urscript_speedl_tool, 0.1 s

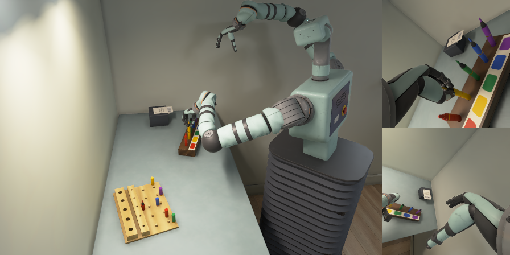R 160 438 1476, 0 100 0, -78 0 63, 81, tips 13 -10 103, 18 89 104, 3 90 105. L -25 809 1391, -9 100 -1, 85 7 -53, 2, tips 13 -30 104, 20 -46 105, 5 -45 103. Base. Camera 934, -1 51 86, 100 2 0

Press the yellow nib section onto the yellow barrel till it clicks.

speedl(in_tool([-0.002, 0.004, 0.002, 0.00, 0.00, 0.00]), a=5) # right
rq_move(0) # right
set_thumb([0.000, 0.000, 0.000]) # right
set_index([0.000, 0.000, 0.000]) # right
set_middle([0.000, 0.000, 0.000]) # right
speedl(in_tool([0.000, 0.000, 0.000, 0.00, 0.00, 0.00]), a=5) # left
rq_move(255) # left
set_thumb([0.000, 0.000, 0.000]) # left
set_index([0.000, 0.000, 0.000]) # left
set_middle([0.000, 0.000, 0.000]) # left
set_base([0.000, 0.000, 0.00])
